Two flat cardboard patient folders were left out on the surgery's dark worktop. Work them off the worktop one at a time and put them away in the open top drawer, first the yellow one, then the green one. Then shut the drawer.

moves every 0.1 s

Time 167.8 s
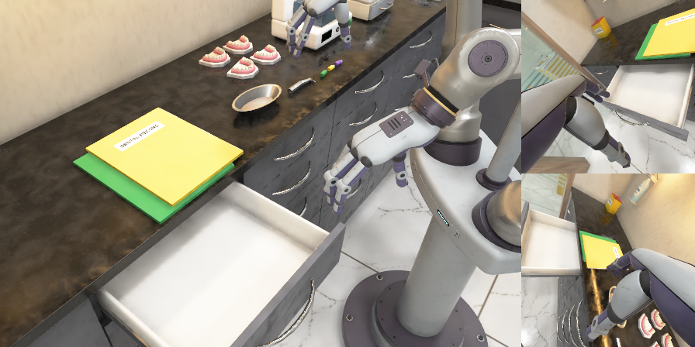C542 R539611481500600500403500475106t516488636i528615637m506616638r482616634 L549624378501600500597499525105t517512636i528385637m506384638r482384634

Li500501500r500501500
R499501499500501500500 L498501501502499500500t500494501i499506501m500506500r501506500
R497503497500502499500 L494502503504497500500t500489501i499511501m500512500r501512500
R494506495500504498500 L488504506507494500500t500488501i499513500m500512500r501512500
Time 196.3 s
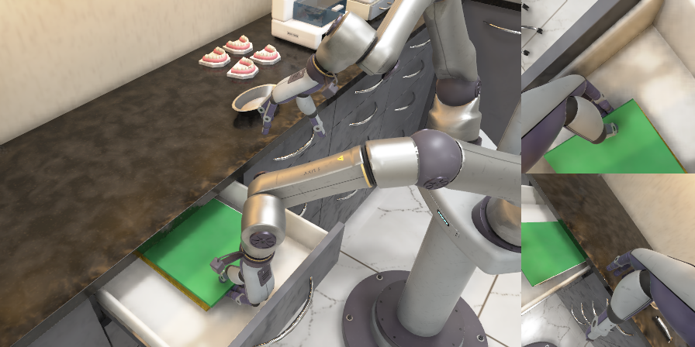C542 R524644449513599506406511532106t516487636i528615637m505615638r482616634 L490699382444569545446428543012t516465637i524435640m505438640r487436636

L503498497497500496500t500506500i501490499m500491499r500497498
L503499497497500497500t500512500i502483499m500488499r499489498
L503499497497500497500t500515499i501486497m500484498r498483498
L503499498498500497500t500510500i501492499m500488499r499487497
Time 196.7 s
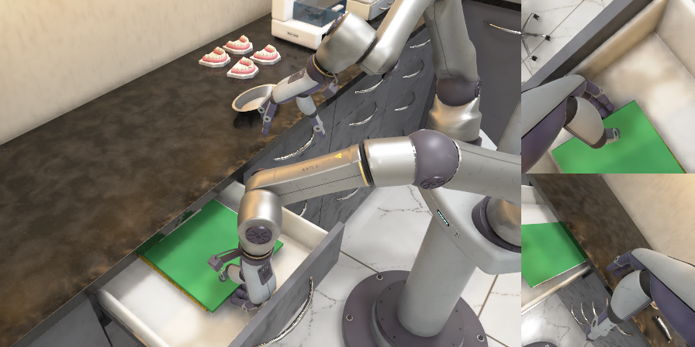C542 R524644448513599506406511532106t516487636i528615637m505615638r482616634 L491699381448574542442433547038t516477637i525420639m506424638r486424634

Lt500503500i500498499r499492499
Lt500499500r500498500
Li500501500m500499500r500500501
Lr500501501
L501498499
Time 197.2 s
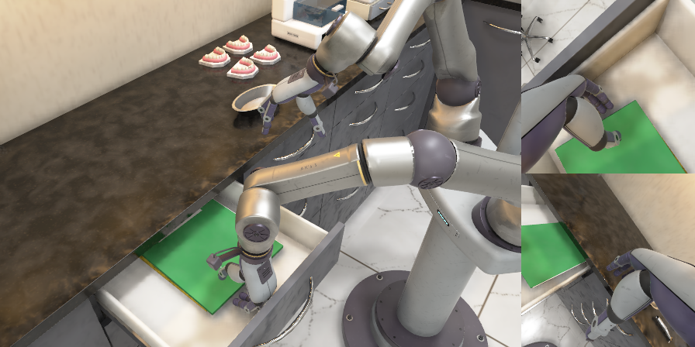C542 R524644449513599506406511532106t516487636i528615637m505615638r482616634 L492699381449576541441434547045t516479636i525418638m505417638r485417634

L501490499501500502500r500501500
L501480499502500503500
L500467500504500504500
L500457501505500505500m500501500
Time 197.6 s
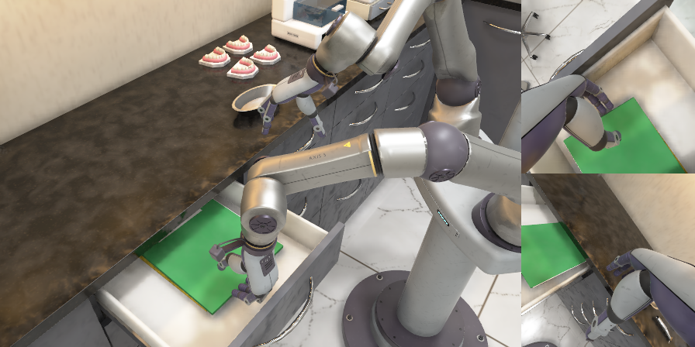C542 R524644448513599506406511532106t516487636i528615637m505615638r482616634 L492691381446572543444431545045t516479636i525419638m505417638r485418634

L508454495503500504500
L518458488
L529467481499500499500
L536475475498499497500
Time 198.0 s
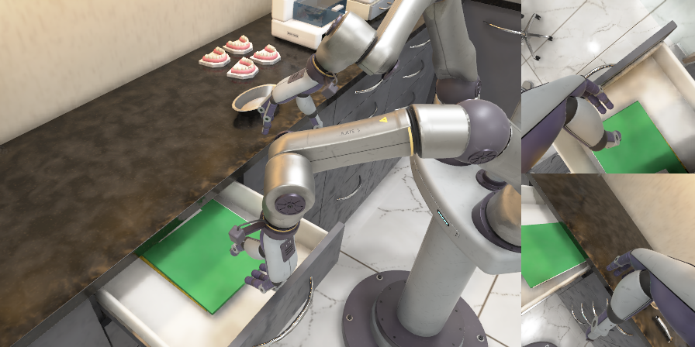C542 R524644449513599506406511532106t516487636i528615637m505615638r482616634 L499673376444570545446428544044t516479636i525419638m505418638r485418634

L541486472498499497500
L543495472498500497500
L544501472
L543507473499500498500
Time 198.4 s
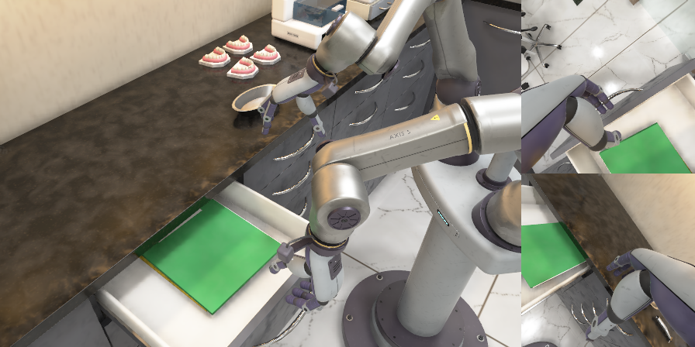C542 R524644449513599506406511532106t516487636i528615637m506615638r482616634 L521670362446573542443431545044t516479636i525419638m506418638r485418634

L531523481499500498500
L517540489
L508547494
L505545496499500499500
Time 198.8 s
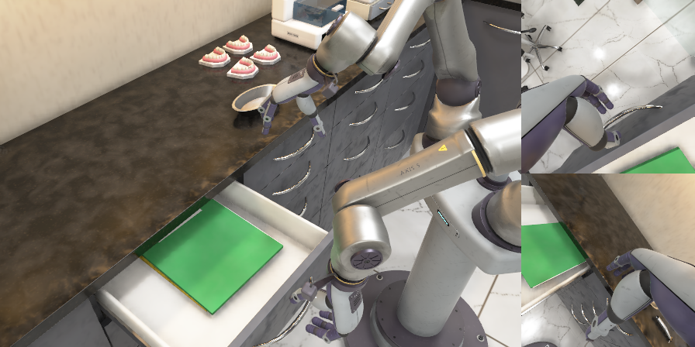C542 R524644448513599506406511532106t516487636i528615637m506615638r482616634 L528684358447574542442432546044t516479636i525419638m506418638r485418634

L502535498
L501523499
L501511500
hold
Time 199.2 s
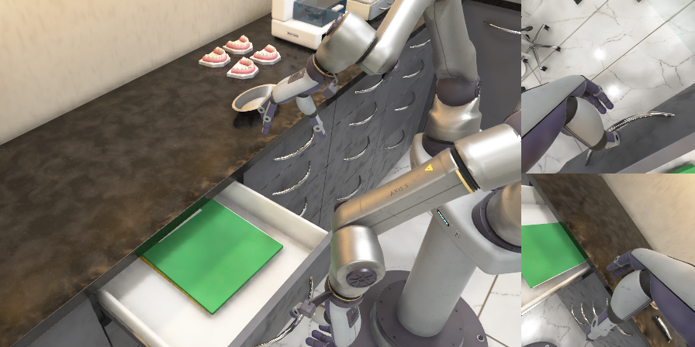C542 R524644449513599506406511532106t516487636i528615637m506615638r482616634 L529695357448574541442433546044t516479636i525419638m506418638r485418634

hold
hold
L493501505
L487502510
L483503514501500501500
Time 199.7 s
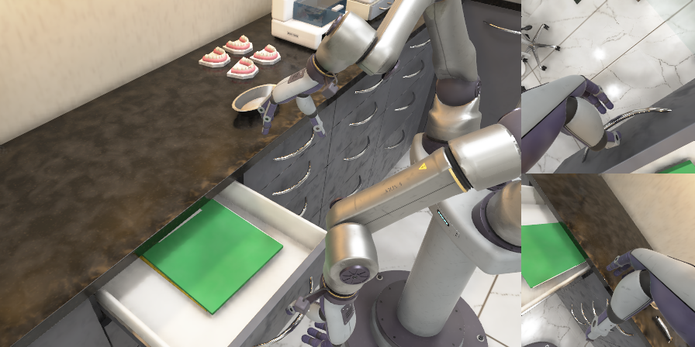C542 R524644449513599506406511532106t516487636i528615637m506615638r482616634 L526696359448575541442433546044t516479636i525419638m505418638r485418634

L480503516503500503500
L472503522505500506500t500503501
L465503528506500508500t500507502
R500500500 L462504531507500509500t500509502
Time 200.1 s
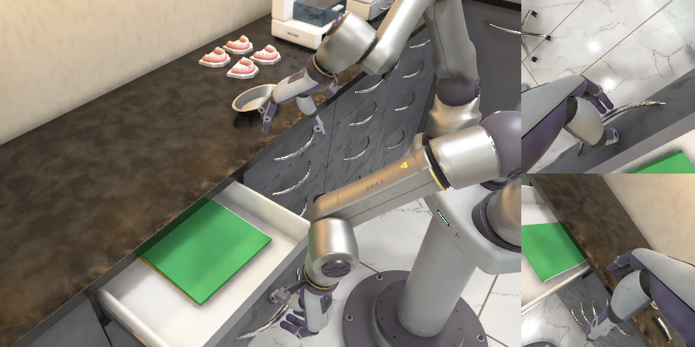C542 R524644448513599506406511532106t516487636i528615637m505615638r482616634 L515696368442568546447426542037t516472636i525419638m505418638r485418634

L461504532507500509500t500510502
L461504531507501510500t500511501
L460503532508501510500t500511501
L461503531508500510500t499513501
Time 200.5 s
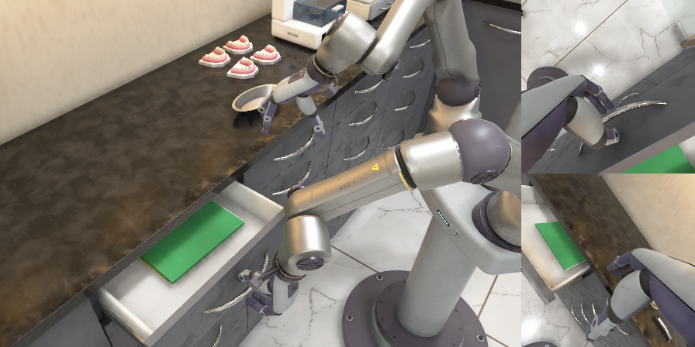C542 R524644448513599506406511532106t516487636i528615637m506615638r482616634 L498698381434554553458416533039t517474636i525419638m506418638r485418634

L461502531507500510500t499513501
L461502531507500510500t499513501
L461502531507500510500t499513501
L464502529507500509500
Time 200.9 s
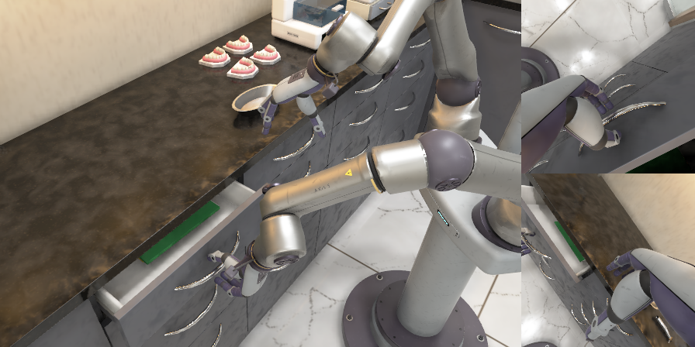C542 R524644448513599506406510532106t516487636i528615637m505615638r482616634 L481699395428538557470408523043t517478637i525419638m505418638r485418634

L468501525506500508500
L477501518504500506500
L485500512
L489500509t500503500
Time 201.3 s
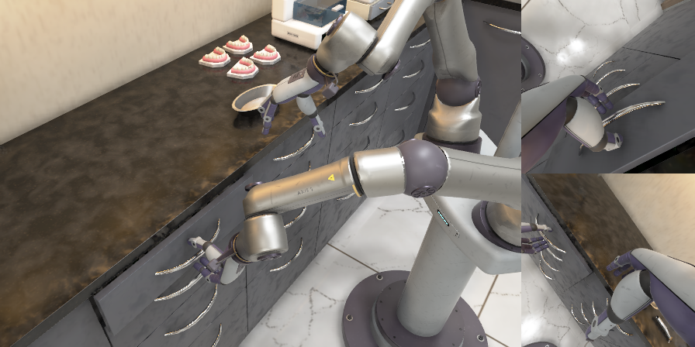C542 R524644448513599506406511532106t516487636i528615637m505615638r482616634 L471699403425528559478404517049t516484637i525419638m505418638r485418634

L489500509500500501500t500502500
L489500509t500501500
L490500509t500501500
L490500509t500500501
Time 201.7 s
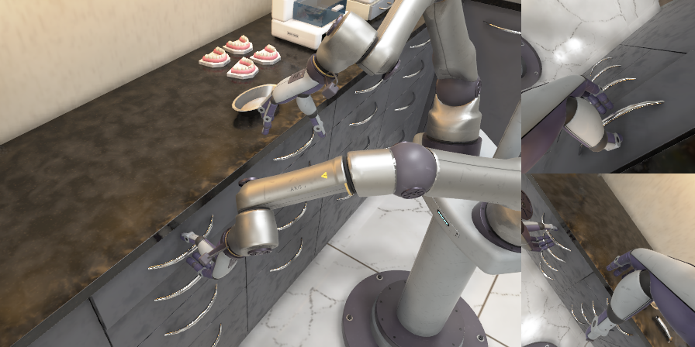C542 R524644448513599506406511532106t516487636i528615637m505615638r482616634 L467699406424527560479404517048t516483637i525419638m505418638r485418634

L491500507t500499500
L495501504t500497500
Lt501497499
L498502503500500499500t502497500
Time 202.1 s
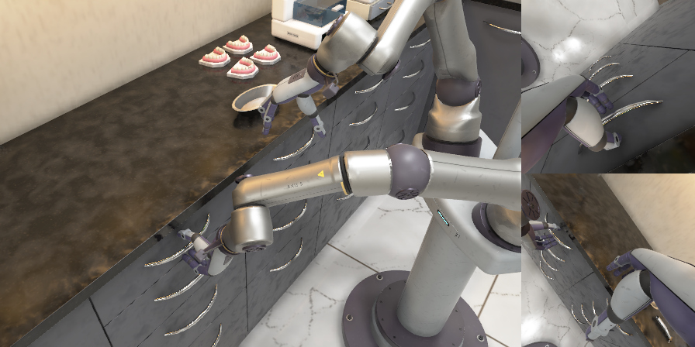C542 R524644448513599506406511532106t516487636i528615637m505615638r482616634 L464699408424527559480404517047t515482637i525419638m506418638r485418634

Lt502496500
Lt503496500
L500502501t503500500i500496500m500496500r500496500
L505502497t503506500i501492500m500492500r499492500
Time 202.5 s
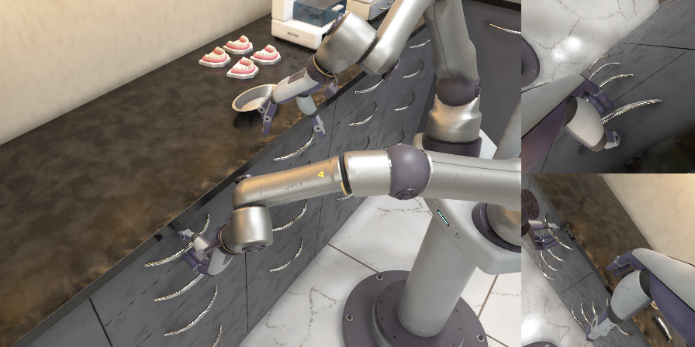C542 R524644448513599506406511532106t516487636i528615637m505615638r482616634 L464698408424526560480403516045t515480637i525418638m506418638r485418634

L513502490t503508500
L523501481t500506500
R500500500 L531499475
L534492472498500497500t498500500
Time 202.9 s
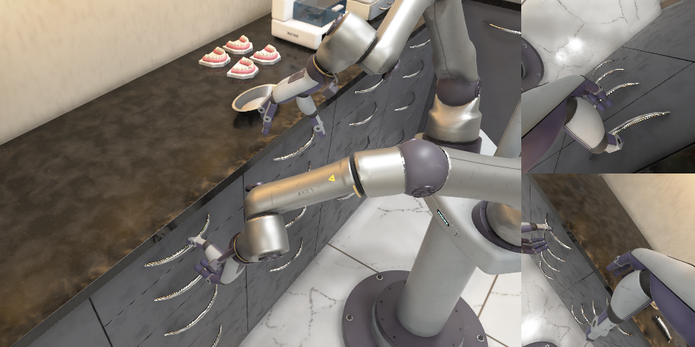C542 R524644448513599506406511532106t516487636i528615637m505615638r482616634 L473699401424527559479404517060t518487637i526411638m506410638r485410634

L535485472496500495500t499500500
L532481474495500494500
L528480478495501493500
L521483484496501494500
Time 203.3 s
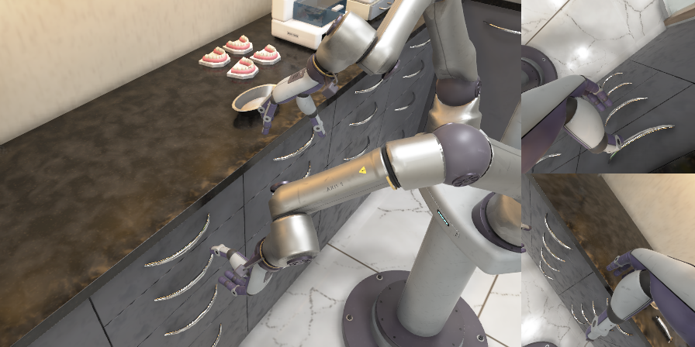C542 R524644449513599506406511532106t516487636i528615637m505615638r482616634 L487692390427537558472407523060t517487637i526411638m506410638r485410634

L514489489498500496500
L506495494
L502499498499500499500
hold
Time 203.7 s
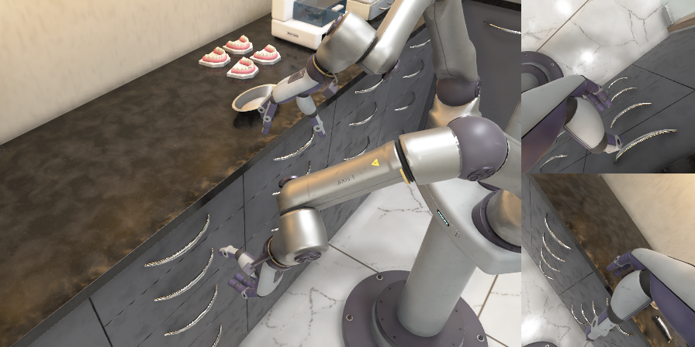C542 R524644449513599506406511532106t516487636i528615637m505615638r482616634 L491689387428541557468409525060t517487637i526411638m506410638r485410634

hold
hold
hold
hold
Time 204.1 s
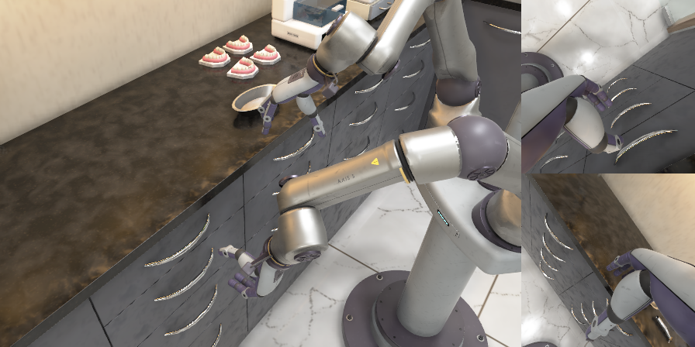C542 R524644449513599506406511532106t516487636i528615637m505615638r482616634 L491689387428541557468409526060t517487637i526411638m505410638r485410634

hold
hold
hold
hold
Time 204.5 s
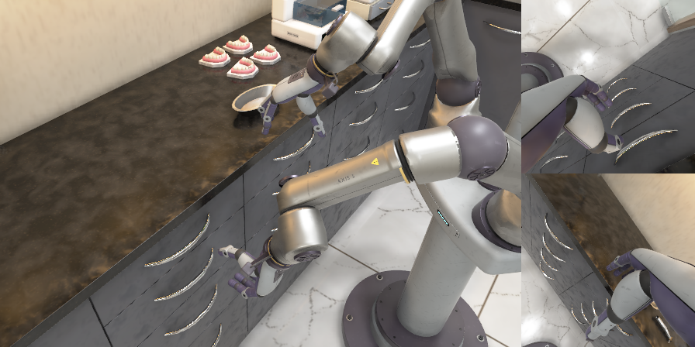C542 R524644449513599506406511532106t516487636i528615637m505615638r482616634 L491689387428541557468409526060t517487637i526411638m505410638r485410634

done
